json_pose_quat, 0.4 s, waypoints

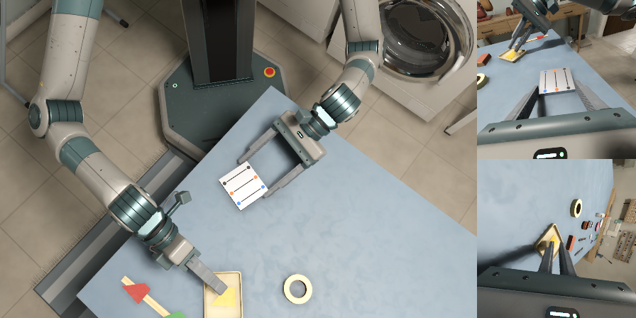R 749 -126 42, 62 51 -60, 46 39 80, 13. L 514 4 21, 36 -75 -56, -90 -43 0, 92. Camera 780 -98 948, -32 7 -94, 17 99 1
{"right": {"position": [0.749, -0.126, 0.042], "rotation": [0.191, 0.379, 0.810, 0.405], "gripper": 0.013}, "left": {"position": [0.514, 0.004, 0.021], "rotation": [0.253, 0.746, -0.470, 0.398], "gripper": 0.092}}

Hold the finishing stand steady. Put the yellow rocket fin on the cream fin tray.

{"right": {"position": [0.722, -0.149, 0.103], "rotation": [0.189, 0.383, 0.810, 0.401], "gripper": 0.060}, "left": {"position": [0.514, 0.006, 0.023], "rotation": [0.254, 0.744, -0.469, 0.402], "gripper": 0.114}}
